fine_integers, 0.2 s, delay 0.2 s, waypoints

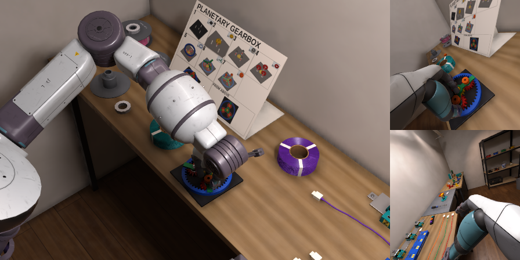R 647 -413 273, 77 14 -62, 16 -99 -2, 119, tips 21 -14 152, 30 130 154, 6 130 155. L 693 137 56, 1 -1 -100, 7 -100 1, 31, tips 21 -32 153, 34 -84 155, 9 -84 154. Base. Camera 318 -625 1143, 27 63 -72, 92 -39 0
64703,-41289,27294,-27458,-2132,-13224,11900,2136,-1357,15192,2992,12957,15361,577,13025,15452,69337,13736,5565,31333,1154,118,3136,2112,-3228,15329,3384,-8408,15495,922,-8400,15429,0,0,0

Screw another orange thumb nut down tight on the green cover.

64656,-41246,27378,-27442,-2137,-13233,11900,2124,-1353,15192,2996,12954,15362,572,13023,15453,69353,13758,5537,31360,1096,63,2242,2112,-3728,15329,3384,-7808,15495,922,-7900,15429,-9,-24,-2
